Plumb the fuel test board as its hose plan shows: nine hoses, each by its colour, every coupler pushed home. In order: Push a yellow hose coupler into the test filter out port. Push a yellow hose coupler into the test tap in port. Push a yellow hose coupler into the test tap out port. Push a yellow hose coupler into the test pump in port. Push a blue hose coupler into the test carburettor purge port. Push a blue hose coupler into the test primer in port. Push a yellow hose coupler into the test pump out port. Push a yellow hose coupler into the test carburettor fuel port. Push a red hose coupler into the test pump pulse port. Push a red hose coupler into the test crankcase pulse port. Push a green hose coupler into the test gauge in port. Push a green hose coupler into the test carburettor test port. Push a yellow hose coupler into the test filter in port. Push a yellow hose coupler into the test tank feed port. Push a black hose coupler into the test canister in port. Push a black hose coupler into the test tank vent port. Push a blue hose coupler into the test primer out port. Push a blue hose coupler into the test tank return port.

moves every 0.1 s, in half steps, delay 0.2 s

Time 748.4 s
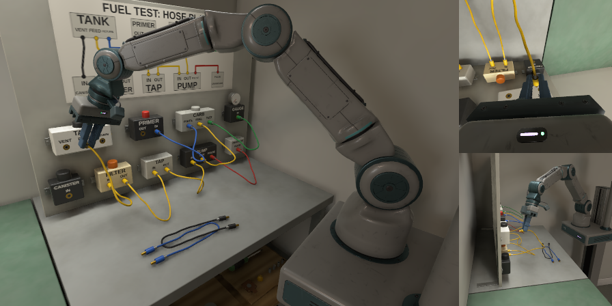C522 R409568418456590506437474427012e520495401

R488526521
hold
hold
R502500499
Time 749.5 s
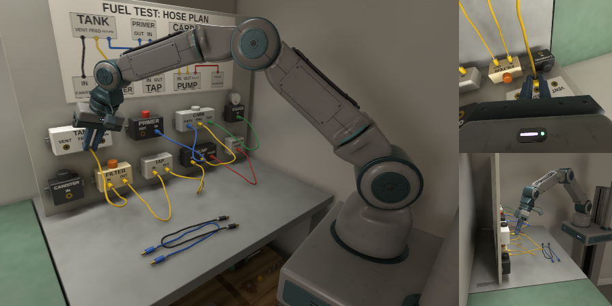C522 R406574426456589511428472437012e516500402

R493500508
R494500510
R494500510
R491500509
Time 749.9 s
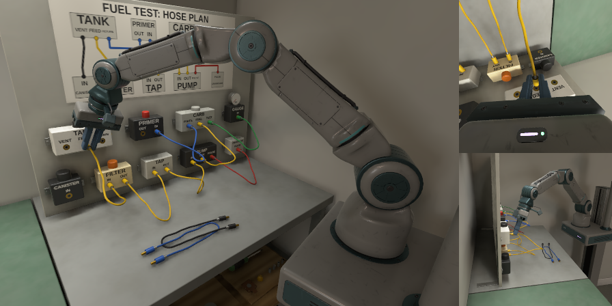C522 R405573427456589511428472436012e515502403

R491500509
R491500509
R489500510
R488500513
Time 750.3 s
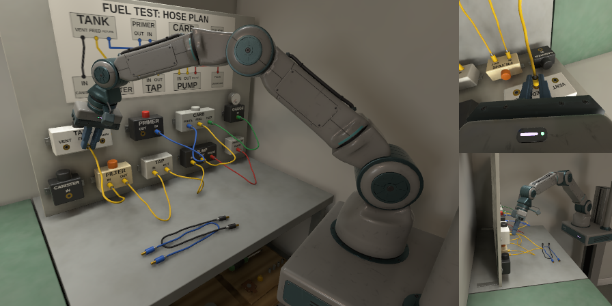C522 R403573429457590511428473437012e513504403

R488500515
R486500516
R484500517
R481500521
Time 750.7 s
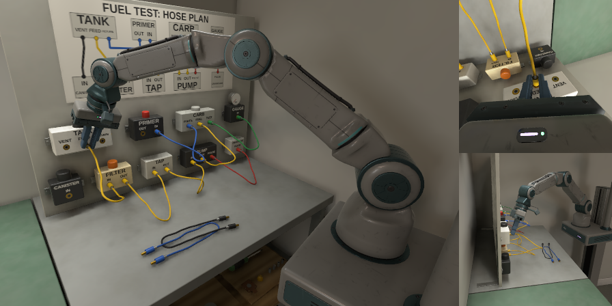C522 R403573430457590510428473437012e512506404

R479500522
R497502504500500500500 B500500500
R496502502502500504500
hold
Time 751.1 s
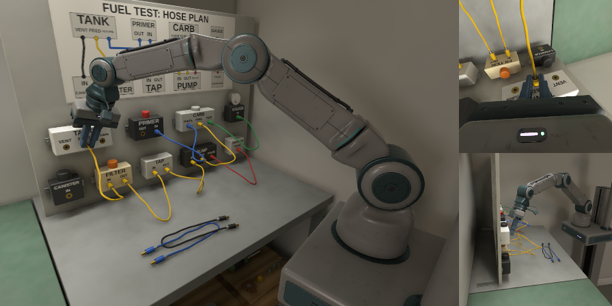C522 R402573431458590509427473437012e511508405

hold
R497500504
hold
hold
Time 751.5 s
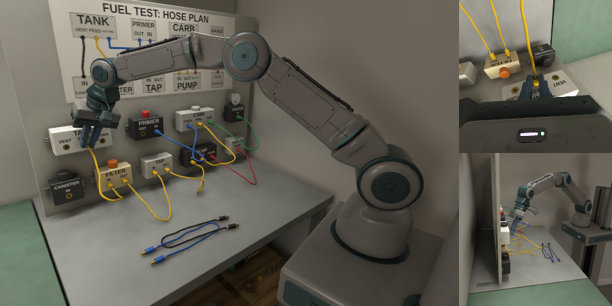C522 R402573431457590510428472437012e512507405

R498500501
R502500499
hold
hold
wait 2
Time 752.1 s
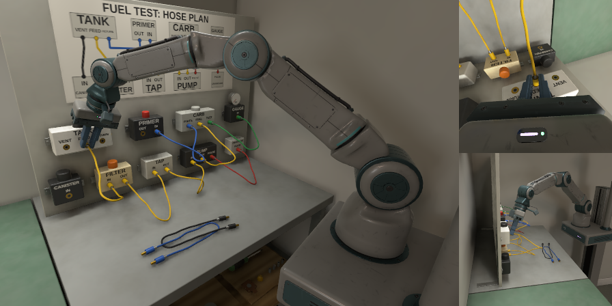C522 R402573431457589510428472437012e512506404

R502500499500500500516
hold
hold
hold
R504490494
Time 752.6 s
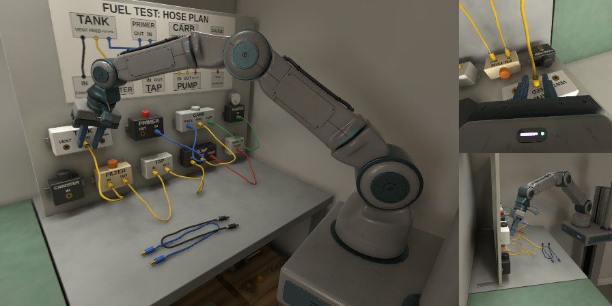C522 R402573431457589510428472437028e512506404

R512472485
R524454472
R533444463
R547450456502506499500
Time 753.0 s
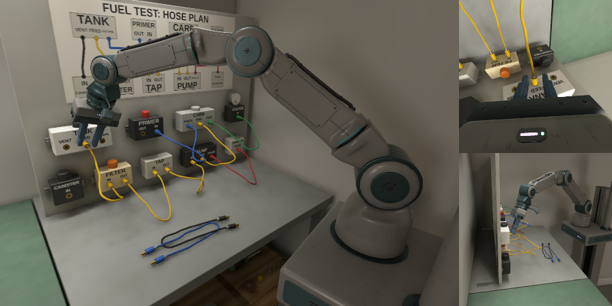C522 R403570429456589510428472437028e513504404

R570464452502514499500
R588490460503528496500
R599522488504546494500
R598548511503560492500
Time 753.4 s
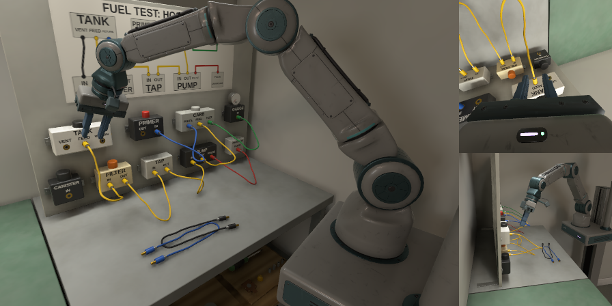C522 R414562420457589514424473441028e523492397

R598560520503564492500
R599560515502566490500
R603562504502566490500
R602564493501566488500
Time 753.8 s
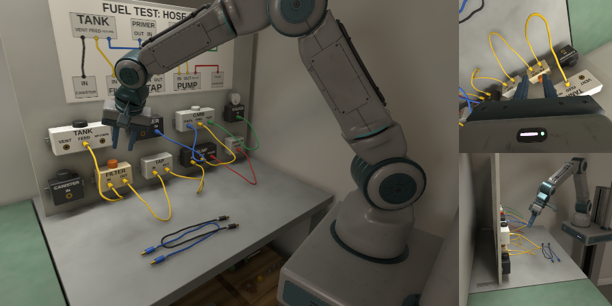C522 R434571421470591530406478474028e531483386

R602566485501564488500
R604566479498564487500
R604570479496564488500
R601572483495566489500
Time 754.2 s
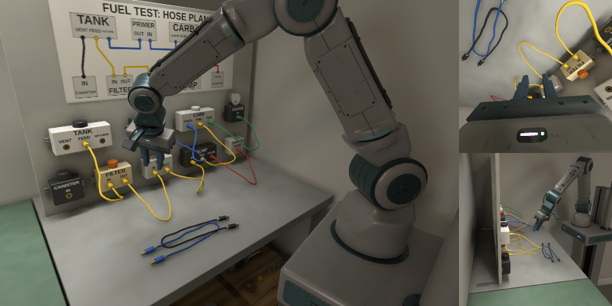C522 R455583420493592539403485518028e531482377

R598576491496566491500
R594582500496564491500
R589588509494562492500
R585588518492560493500
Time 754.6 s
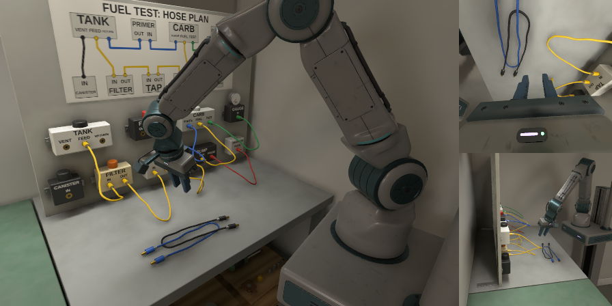C522 R475598417516592535420492560028e528485372

R581586524491558496500
R573574526494546496500
R558554527496526497500
R538532521497510499500
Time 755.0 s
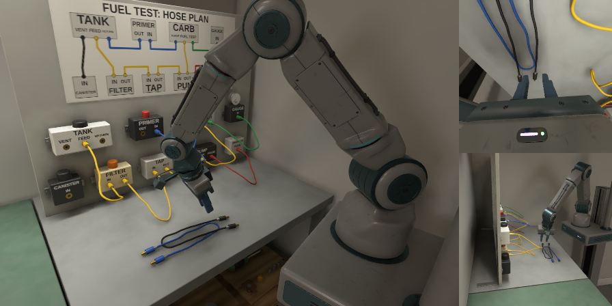C522 R492615421532593520451498587028e520491376

R517514512
R504504504
hold
hold
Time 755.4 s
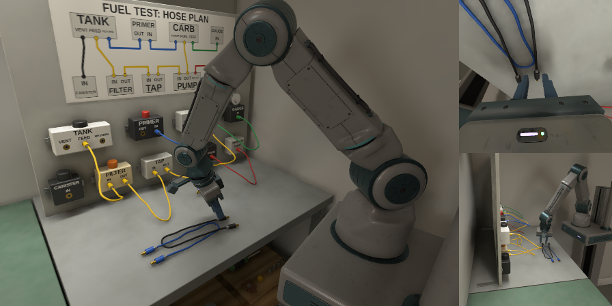C522 R499621424534593516458500591028e517494381

hold
hold
R498500501
hold
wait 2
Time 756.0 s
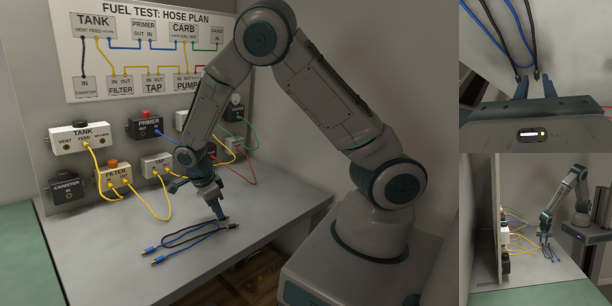C522 R499621424534593516457500590028e517494381

R504508503500502500500
R508516507500504500500
R510520511
R509520509500504500500
R507518505
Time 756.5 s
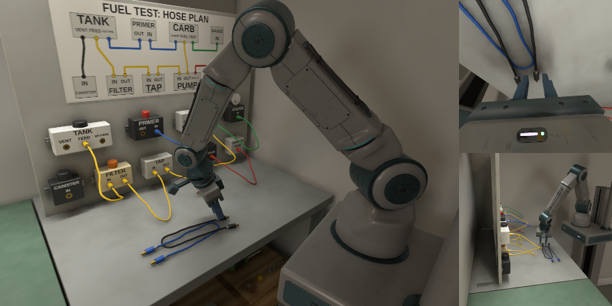C522 R499622425534593516458500591028e516495381

R504516503e492510511
R500512500e496506509
R500508500
hold
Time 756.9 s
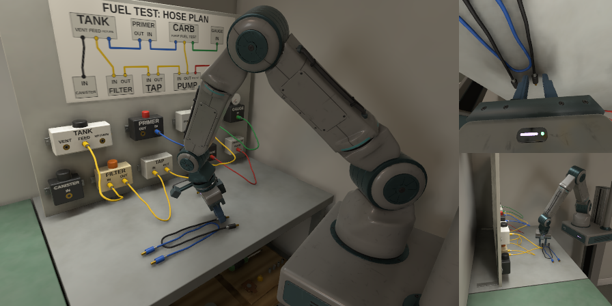C522 R501626426534593515460500592028e514498383

hold
R500500500500500500472
hold
hold
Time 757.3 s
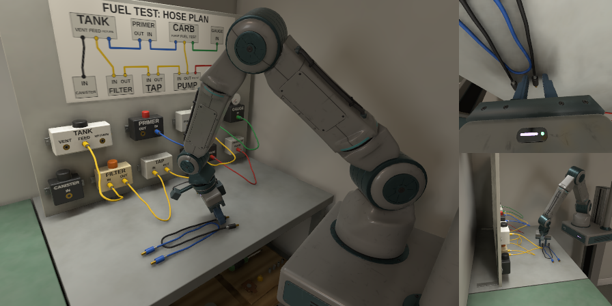C522 R500627426534593515460500592028e514498384

hold
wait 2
R501472502
R501444502
R497418504500496500500
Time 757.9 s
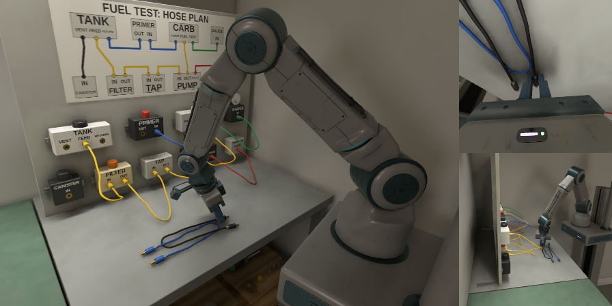C522 R500627426534593515460500592012e514498384

R493408508500492500500
R486394516503484501500
R483384524503478501500
R479378526503474501500
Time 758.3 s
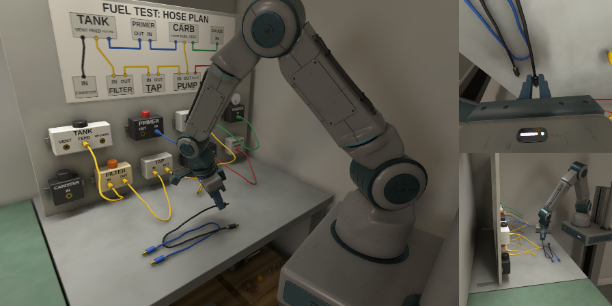C522 R500613427533593516458500591012e522490382

R477376530501474502500
R477374530501474502500
R479374529504472503500
R477374530504472503500
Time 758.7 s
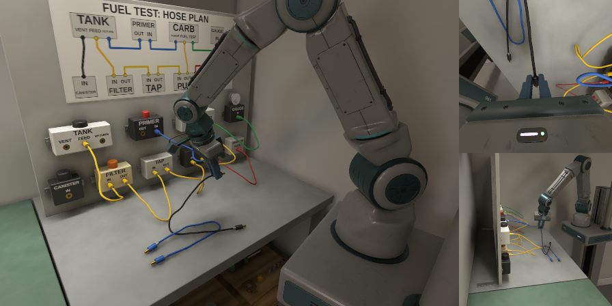C522 R495589432529593523443498582012e536479381

R476374528502472504500
R476374528501474502500
R474376524501472502500
R462378514502472504500
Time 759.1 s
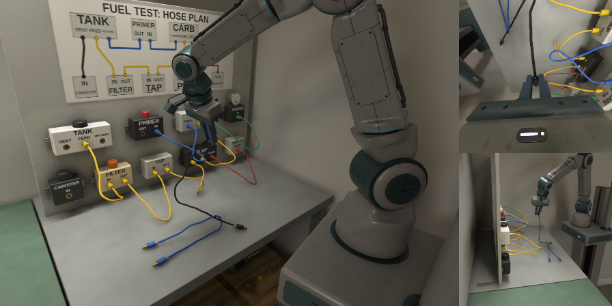C522 R491564438522593529429495570012e548473381

R448386499503470505500
R431416470503474505500
R417450441501476506500
R409494418500484504500
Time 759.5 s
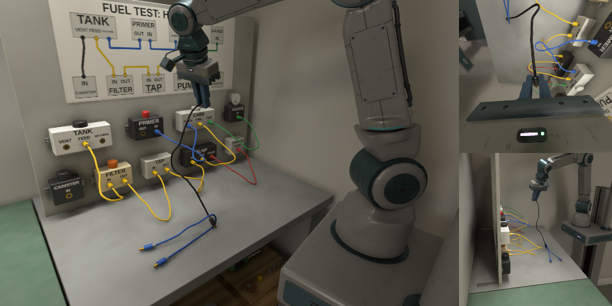C522 R483540441513593533416492554012e554471382

R414526409500492504500
R421548405500496504500
R426554405499498507500
R426556407
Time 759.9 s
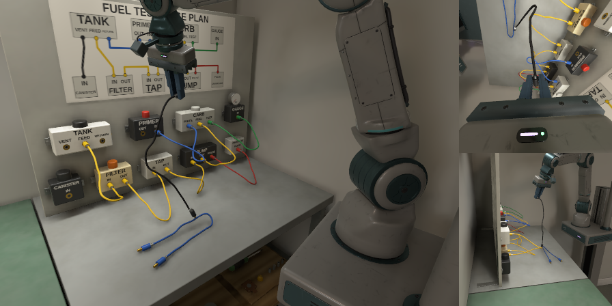C522 R467536426506594535411489544012e547473379

R426558407498500505500
R426558407500498504500
R428556406500498504500
R428556406500498504500
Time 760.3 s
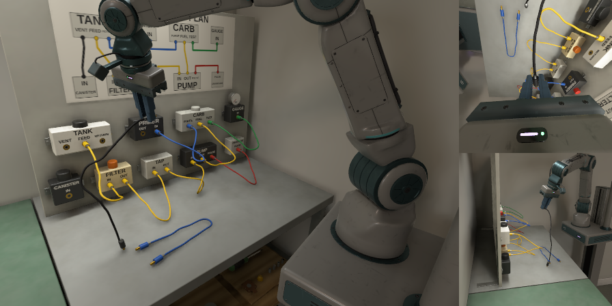C522 R452547408503594534411487544012e537479373

R427560409498498505500
R424564415499492507500
R421568423501484506500
R417576441503474505500
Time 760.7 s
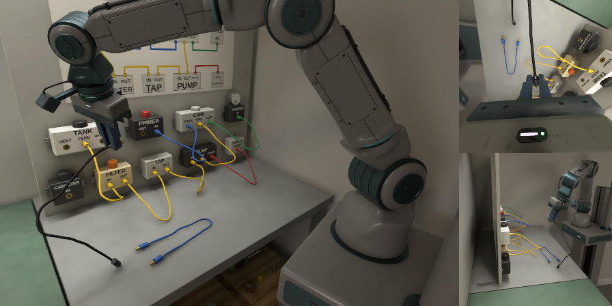C522 R437558389500594535411484543012e525488366

R412584464503462505500
R415586496501448506500
R422584523502438508500
R434576547504432507500
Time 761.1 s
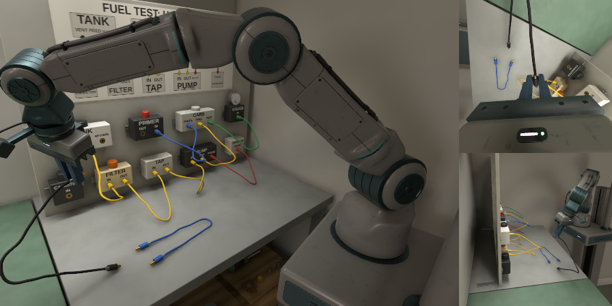C522 R421573376491593535406481527012e513502361

R443570560504432507500
R449564568504432507500
R451564572502432508500
R455562574501436506500
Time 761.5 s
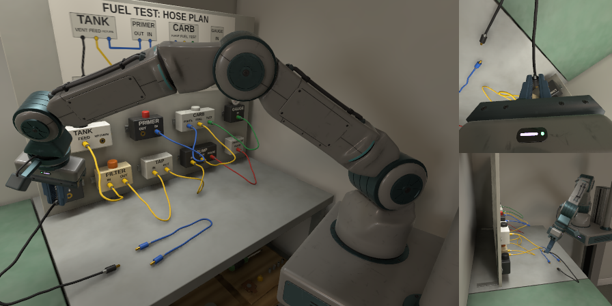C522 R407590383473592528404477484012e507508368

R458558577501444506500
R470548573500460504500
R479538569502474504500
R489526562501486502500
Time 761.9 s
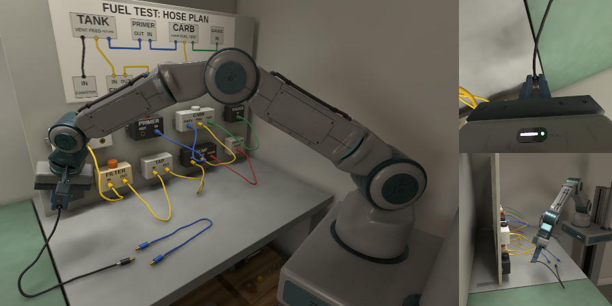C522 R398602396460591515420474446012e502515384

R494522559
R497518555
R497516548
R497510530
